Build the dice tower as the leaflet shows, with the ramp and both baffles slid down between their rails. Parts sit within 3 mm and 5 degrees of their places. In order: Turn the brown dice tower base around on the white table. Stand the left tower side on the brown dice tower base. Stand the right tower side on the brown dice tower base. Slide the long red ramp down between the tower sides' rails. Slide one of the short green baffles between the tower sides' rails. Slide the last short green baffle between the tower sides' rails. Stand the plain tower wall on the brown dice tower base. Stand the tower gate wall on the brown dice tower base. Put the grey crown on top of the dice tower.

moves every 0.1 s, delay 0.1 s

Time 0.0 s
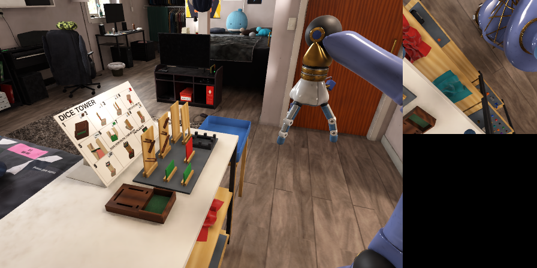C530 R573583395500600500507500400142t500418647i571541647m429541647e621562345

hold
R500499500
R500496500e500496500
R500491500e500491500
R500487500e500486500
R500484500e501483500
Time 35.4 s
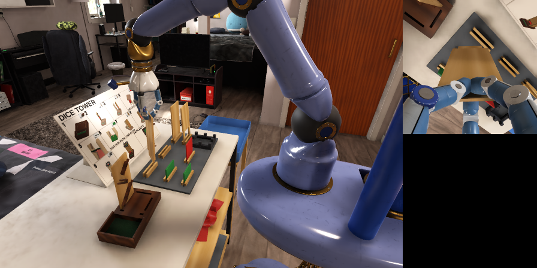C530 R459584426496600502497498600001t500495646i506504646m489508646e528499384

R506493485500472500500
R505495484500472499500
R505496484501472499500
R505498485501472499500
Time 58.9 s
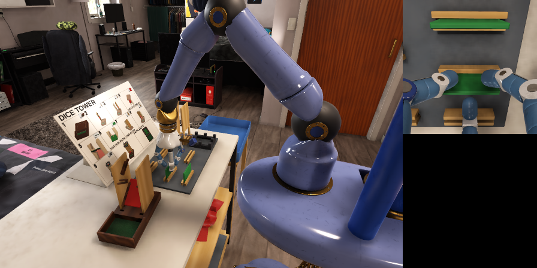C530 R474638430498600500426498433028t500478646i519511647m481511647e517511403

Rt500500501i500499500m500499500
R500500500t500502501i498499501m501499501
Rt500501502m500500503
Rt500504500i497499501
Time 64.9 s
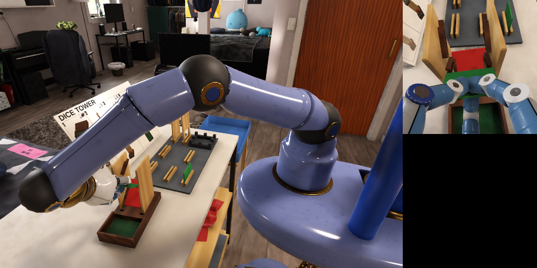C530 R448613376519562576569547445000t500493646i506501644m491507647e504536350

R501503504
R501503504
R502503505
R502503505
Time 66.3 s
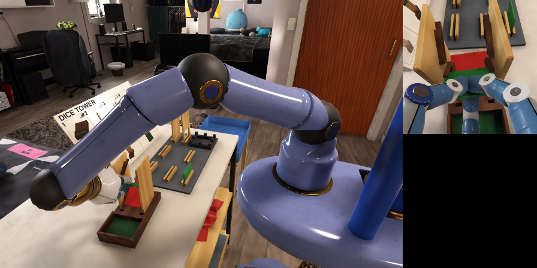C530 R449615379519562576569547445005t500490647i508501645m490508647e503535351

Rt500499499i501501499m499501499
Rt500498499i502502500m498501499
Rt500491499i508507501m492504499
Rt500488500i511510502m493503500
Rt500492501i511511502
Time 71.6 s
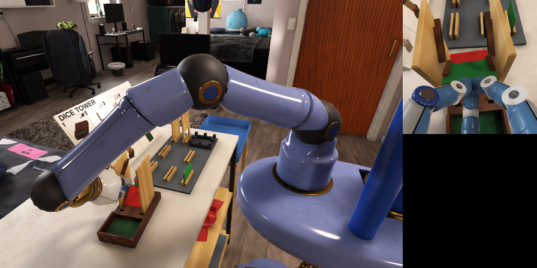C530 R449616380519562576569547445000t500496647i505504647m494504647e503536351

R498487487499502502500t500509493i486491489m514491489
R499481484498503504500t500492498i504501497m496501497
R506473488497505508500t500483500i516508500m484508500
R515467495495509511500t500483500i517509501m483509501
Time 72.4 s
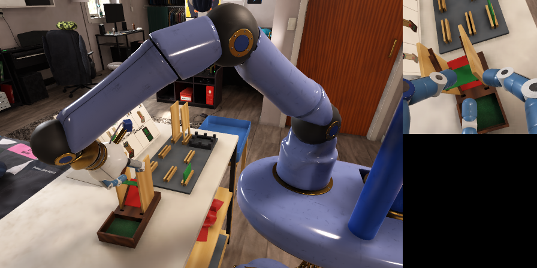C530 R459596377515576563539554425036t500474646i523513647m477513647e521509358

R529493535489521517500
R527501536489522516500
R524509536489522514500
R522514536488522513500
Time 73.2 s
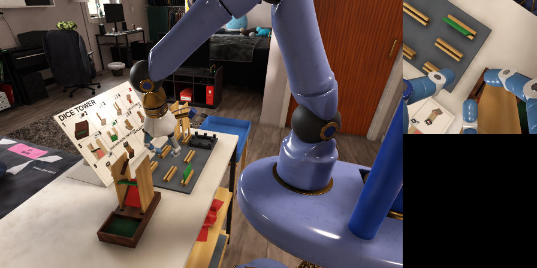C530 R479603406506597525463525411037t500473646i523513646m477513646e539493380

R520528534488522507500
R518527532489520505500
R515525527491516504500
R512523522493513503500
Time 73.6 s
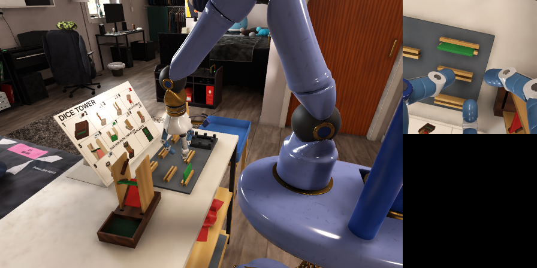C530 R487615419502600506434506425037t500473646i523513646m477513646e536495390

R509518515495509502500
R505511508497505501500
R502505504e496503501
hold
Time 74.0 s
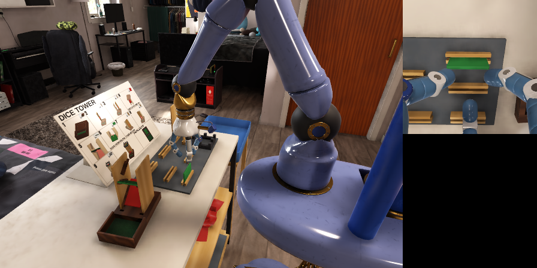C530 R491622425500600500426499433037t500473646i523513646m477513646e533497395

hold
hold
R500504500
R500509499
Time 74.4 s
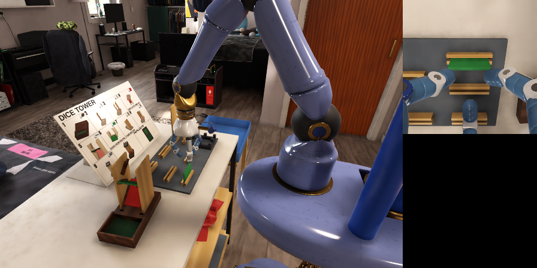C530 R491623425500600500426499433037t500473646i523513646m477513646e532498395

R501517500500500501500
R501523500
R501525500
R500523500t500502500i498498500m502499500
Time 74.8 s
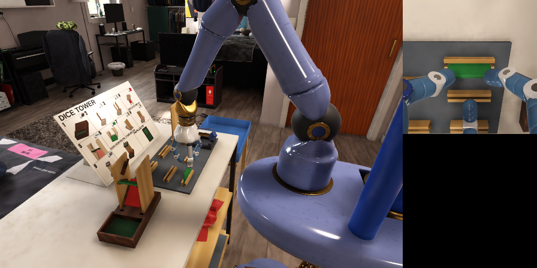C530 R491631425499600500426499433037t500473646i523513646m477513646e526502398

R500517500t500504500i496497500m504497500
R500511500500500501500
Rt500500501i499500500m500499500
R501501500t500505498i493496497m506496497
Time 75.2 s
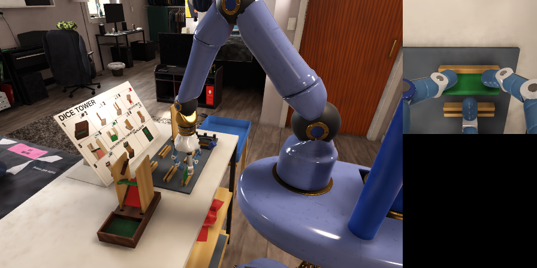C530 R491638425498600500426499433029t500477646i519511647m481511646e523505400

Rt500502500i499500500m501500500
R500500500t500503499i496498499m504498499
Rt500507497i491495496m509495496
Rt500503501i498499501m502499501
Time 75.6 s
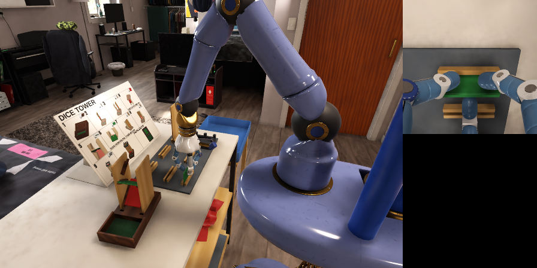C530 R491638425498600500426498433023t500479646i516509645m483509645e523505400

Ri499499502m501500502
Rt500500502i501500503m499501503
Rt500504501i497498501m503499501
Rt500505500i496498500m504498500
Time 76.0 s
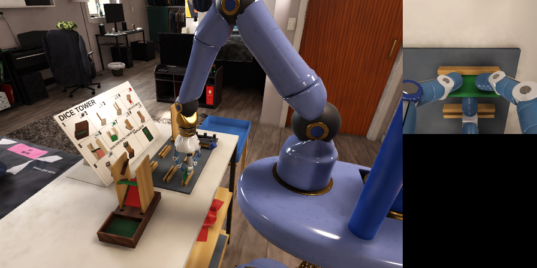C530 R491638425498600500426498433016t500483647i513507647m486508647e523505400

Rt500505500i495497500m504497500
Rt500506500i495497500m504497500
Rt500505500i497499500m500499500
Rt500506499i500501499m500500499
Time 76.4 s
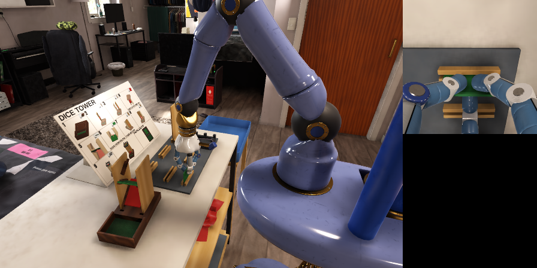C530 R491638425498600500426498433007t500489647i509505647m489507648e523505400

Rt500506499i501501499
Rt500507496i489494494m512493494
Rt500512493i481489489m521487488
Rt500516489i476486483m526484482
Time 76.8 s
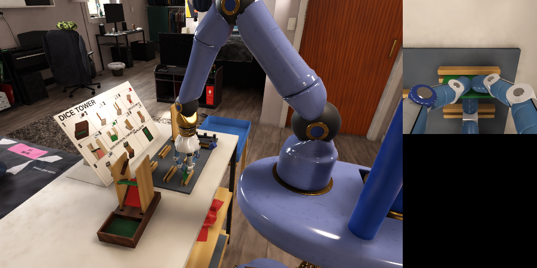C530 R491638425498600500426498433002t500493646i507504646m489507647e523505400

R500499500i478488484
R500495500m524486483
R500490500
R500486500499501500500
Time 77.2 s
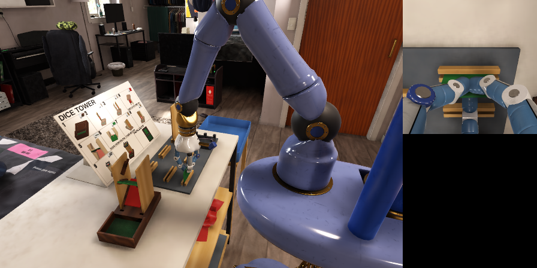C530 R491636425498600500426498433000t500493646i506502645m490506647e525503399

R500484501498503500500
R498482501496507500500
R495481501493511501500
R492478502491515501500
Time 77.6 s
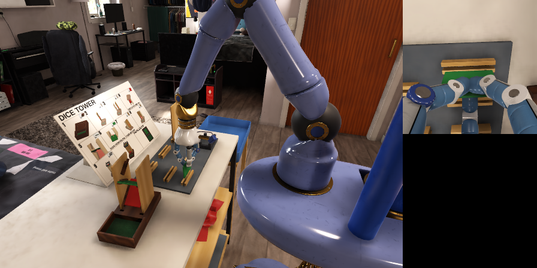C530 R490629425498600495421495439000t500493646i506502645m490506647e530500399

R490477503489518500500
R488476504487521499500
R487476505485522498500
R485478504485523497500
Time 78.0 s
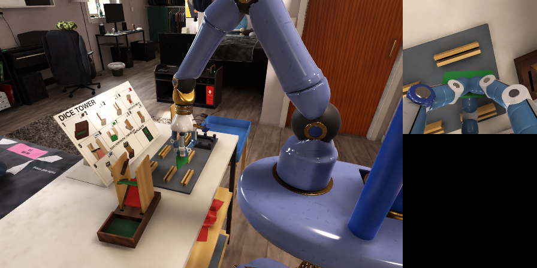C530 R485619426494598480407487465000t500493646i506502645m490506647e532500403

R485480504485523496500e493507509
R485481503484522495500
R484482502484521494500
R483483501484521493500
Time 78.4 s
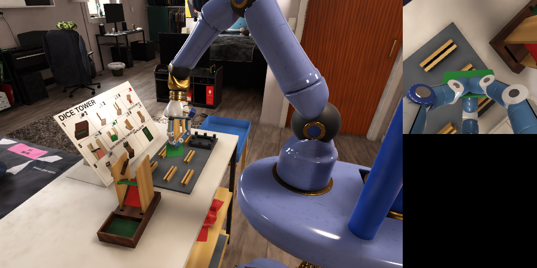C530 R479610427491591461400490501000t500493646i506502645m490506647e529503407

R482484498484521492500
R481486496483520491500
R480487494483519490500
R479490490483519489500
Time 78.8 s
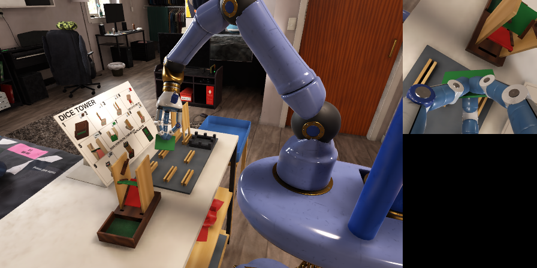C530 R471602425487581443405507531000t500493646i506502645m490506647e524508411

R479492487483518488500
R480494485485516489500
R481497484487514490500
R485499484488511491500
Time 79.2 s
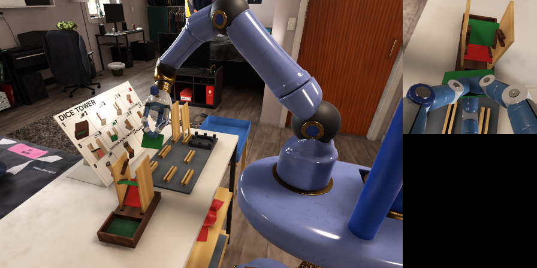C530 R462598419484569429419532549000t500493646i506502645m490506647e519514414

R488500486490508493500
R492502490494505495500
R495502493497503497500
hold
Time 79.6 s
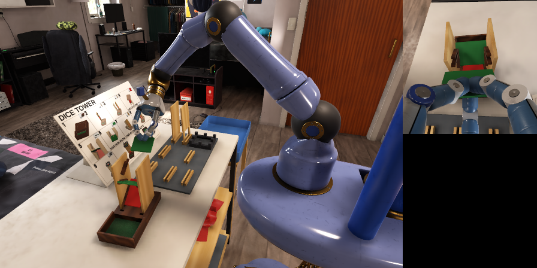C530 R457598414483562423429546553000t500493646i506502645m490506647e517516414

hold
R500500500499500501500
hold
R500500500500500500500
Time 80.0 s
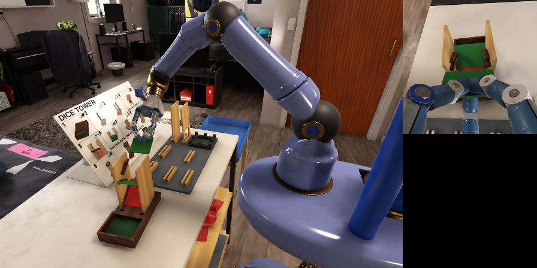C530 R456599413482560422429547553000t500493646i506502645m490506647e517517415

hold
R500500499501500501500
R500500498502499503500
R500500498502499504500
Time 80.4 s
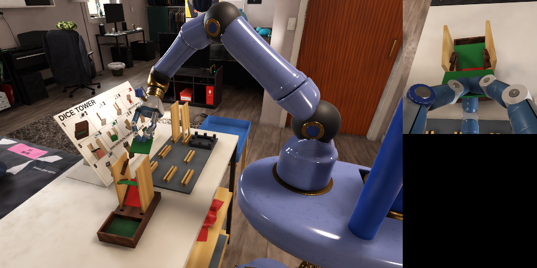C530 R456599413482561423428545553000t500493646i506502645m490506647e517516414

R500501498502499503500
R499502497
R499503495
R499503495
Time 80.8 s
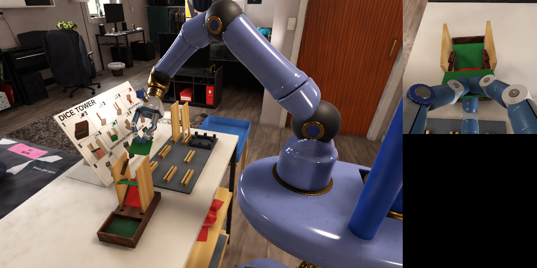C530 R456600412481562424426542553000t500493646i506502645m490506647e517515413

R499502496500500501500
R499503496
R499503496
R499503496
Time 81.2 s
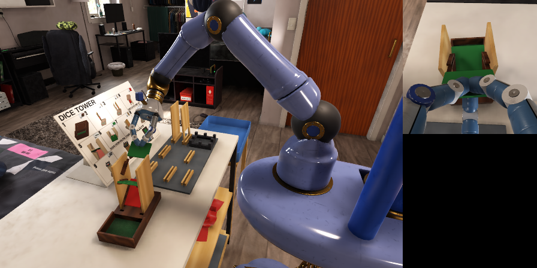C530 R456601410480562424426541553000t500493646i506502645m490506647e517515413

R500503496
R500503497
R499504497
R499504497
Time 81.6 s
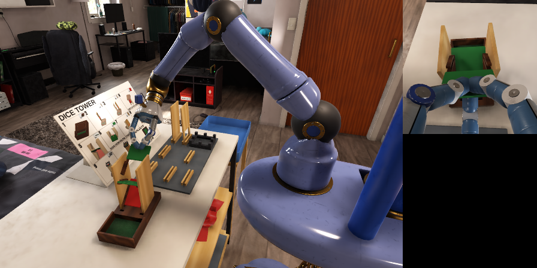C530 R455602408480562424426541553000t500493646i506502645m490506647e516516413

R500503497
R500503496
R499503496
R498503496e496502495
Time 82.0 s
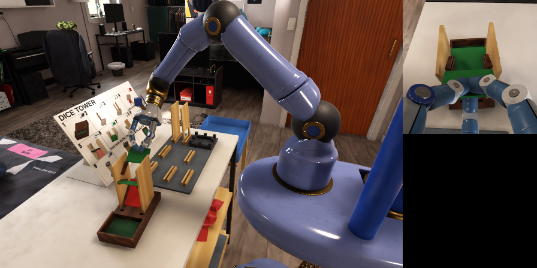C530 R455604406480562424426541553000t500493646i506502645m490506647e516516412

R499503496
R499503495
R499503496
R499503497
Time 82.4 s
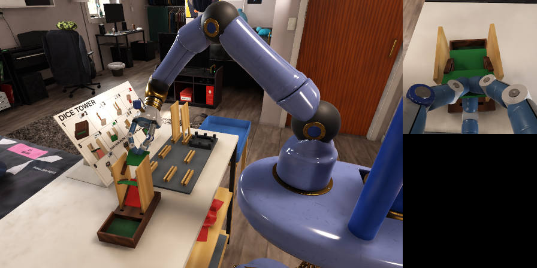C530 R454605405480562424426541553000t500493646i506502645m490506647e515516411

R500502498
hold
R500501499
hold
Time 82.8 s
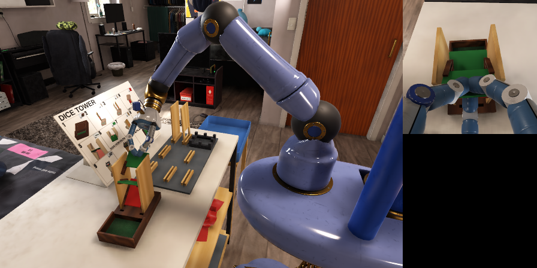C530 R454606404480562424426541553000t500493646i506502645m490506647e515517410

R500500500
Rt500512493i483492489m518489489
Rt500504498i494497497m506496497
Rt500499500i501500500m499500500
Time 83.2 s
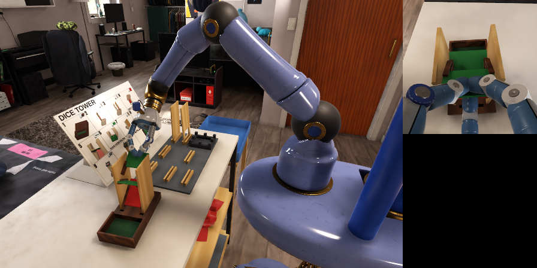C530 R454606404480562424426541553001t500492646i506502646m490506647e515517410

Rt500499500i501501500m499501500
Rt500499499i501501499m499501499
Rt500498499i501501499m499501499
Rt500494500i505504500m496503500
Rt500488500i511508501m492505500
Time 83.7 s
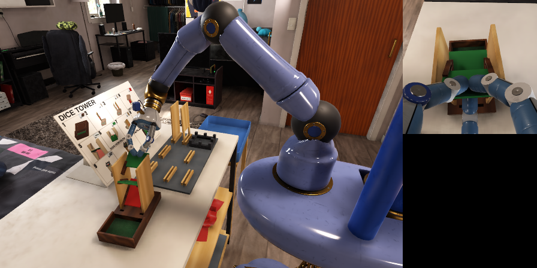C530 R454606404480562424426541553009t500488646i509503645m487508647e515517410

Ri512509501m494503500
Rt500495500i507505501m497501500
Ri502502501
hold
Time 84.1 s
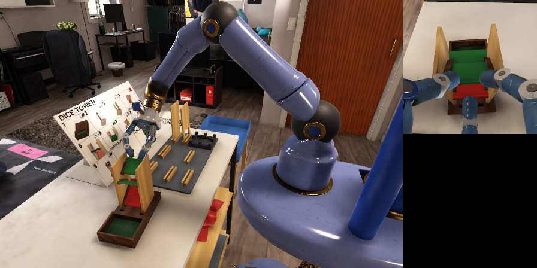C530 R454606404480562424426541553026t500479646i518511647m482510647e515517410

Ri498500500
hold
Ri499500500
hold
R501497503
R502494507t500497501i503501500m498501500
R503491513501499500500t500494501i505503500m495503500
R504489517502498501500t500495500
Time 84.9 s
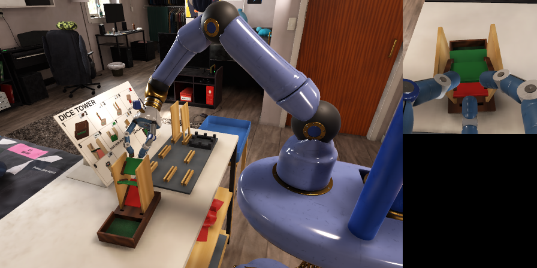C530 R455604406480562424426541553028t500478647i519511647m481511647e516516411

R505490523504496504500m497502500
R506491529507494506500
R507491536510490508500
R508491540513487510500
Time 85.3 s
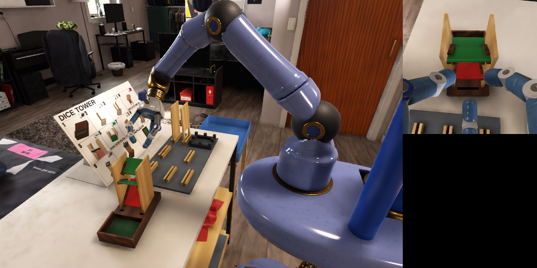C530 R457600417481567428420532550037t500474646i523513647m477513647e518515414

R509492543515485511500
R508492543516483511500
R507492542517482510500
R507493541517481509500
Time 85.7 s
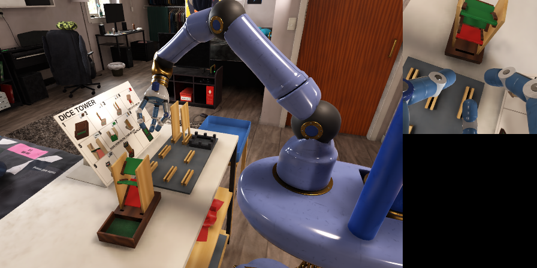C530 R461597436485579441406508534037t500474646i523513647m477513647e520515418

R507494540516481509500
R507494539516480508500
R507494538516479507500
R507494538516478506500e498504504
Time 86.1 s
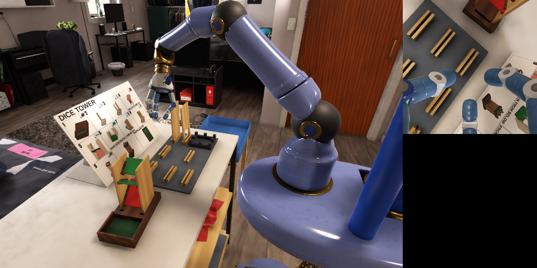C530 R464594454489590458401490504037t500474646i523513647m477513647e522516422

R507494539515478504500
R507494540515478503500
R508495542515478503500
R508495542514478502500
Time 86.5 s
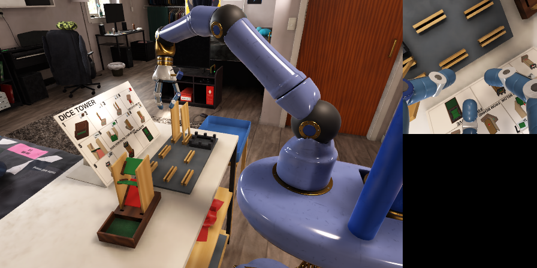C530 R468592472494597476406487469037t500474646i523514647m477513647e521519425

R508495542513479500500
R507496540512481499500
R506497536509485499500
R505498530507489499500
